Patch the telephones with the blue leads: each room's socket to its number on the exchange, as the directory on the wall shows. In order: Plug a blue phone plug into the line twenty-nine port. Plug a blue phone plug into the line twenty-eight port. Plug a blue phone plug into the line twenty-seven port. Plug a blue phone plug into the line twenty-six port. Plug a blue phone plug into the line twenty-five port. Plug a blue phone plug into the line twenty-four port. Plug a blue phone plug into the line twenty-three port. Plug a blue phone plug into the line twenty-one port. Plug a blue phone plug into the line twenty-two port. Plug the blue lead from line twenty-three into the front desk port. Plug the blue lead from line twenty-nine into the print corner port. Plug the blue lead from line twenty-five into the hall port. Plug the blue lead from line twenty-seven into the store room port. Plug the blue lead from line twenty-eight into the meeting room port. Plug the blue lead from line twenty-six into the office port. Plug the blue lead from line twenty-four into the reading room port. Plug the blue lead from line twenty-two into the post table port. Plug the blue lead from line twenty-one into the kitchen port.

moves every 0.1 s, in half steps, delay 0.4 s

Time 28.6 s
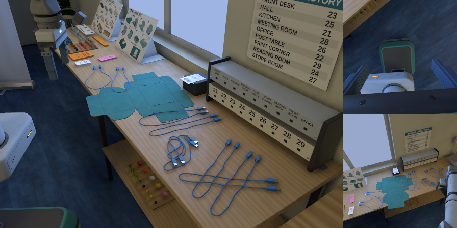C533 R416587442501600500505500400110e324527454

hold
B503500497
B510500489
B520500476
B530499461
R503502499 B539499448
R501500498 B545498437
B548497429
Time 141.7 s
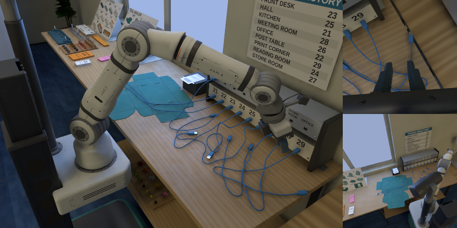C533 R586640418542591506514500401025e475566445

R543596507
R539584508
R529564505
R518540504
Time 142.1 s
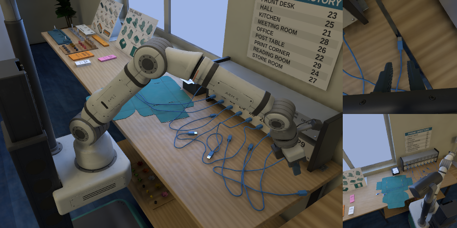C533 R596657412542591506513500401025e486576439

R508518501
hold
hold
hold
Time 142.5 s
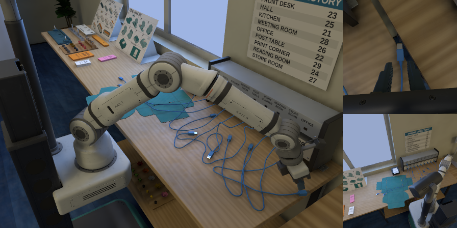C533 R603673413542591506513500401025e496586437

R504510499
R509522498
R513532500499500498500
R514530502
R511526501
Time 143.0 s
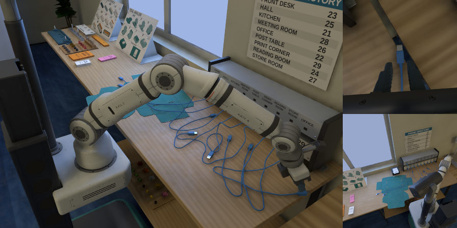C533 R604675413542591506513500401025e498587437

R510520500
hold
hold
R500500500
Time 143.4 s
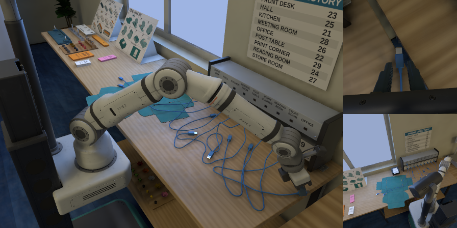C533 R606681413542590505513500401025e500591436

hold
R500500500500500500475
hold
hold
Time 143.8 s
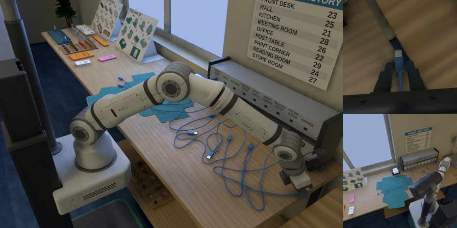C533 R607683413543590505513500401025e502593436

hold
R497498500
R492482499
R486460498
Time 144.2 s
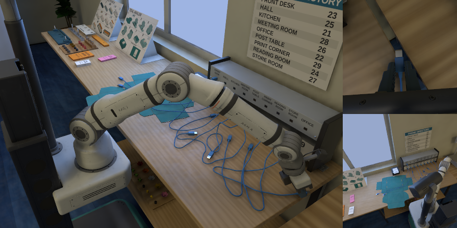C533 R607683413543590505513500401014e502593436

R480432498500496500500
R475416504500492500500
R469418529501488502500
R464430558501486502500
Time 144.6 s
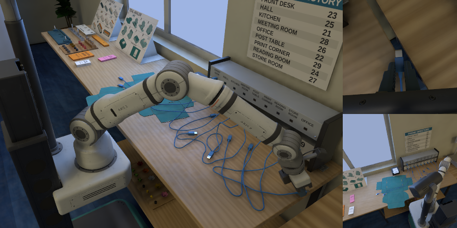C533 R607682413543590505513500401014e501592436

R463450582500482500500
R463466595500482500500
R464476600501482502500
R464476600501480502500
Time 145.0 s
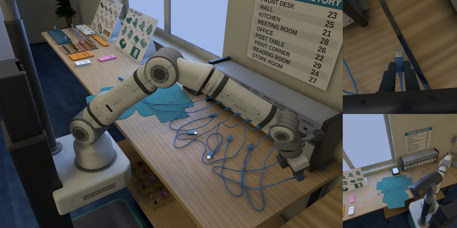C533 R601665417542590508519500402014e494583438

R463476598501480502500
R463476598501480502500
R464476600501480502500
R464474600500482500500
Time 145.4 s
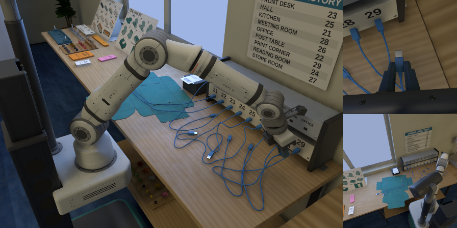C533 R593658437540590514532500405014e485573447

R464474600500484500500
R464476597500486500500
R472478591500488503500
R483480582501492502500
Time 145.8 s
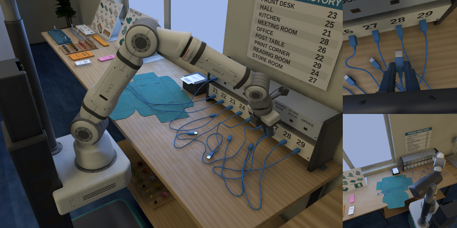C533 R585653458538591519545500411014e478567455

R507486561500494500500
R526492536500498500500
R524498514
hold
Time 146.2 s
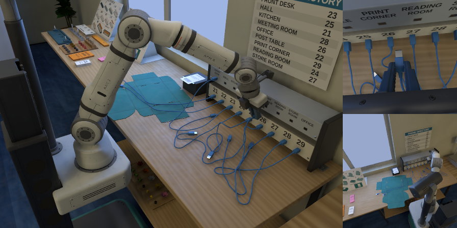C533 R578648478535591522554500416014e471562462

hold
hold
R511498504
R520494510502500499500
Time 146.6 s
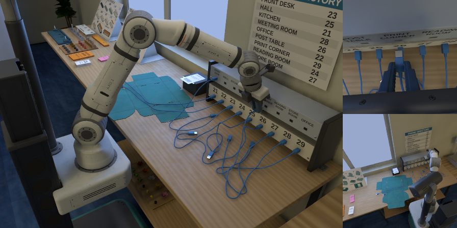C533 R582646485535591523555500416014e474564465

R521496511
R517500509
R515500509
R516502510500500497500
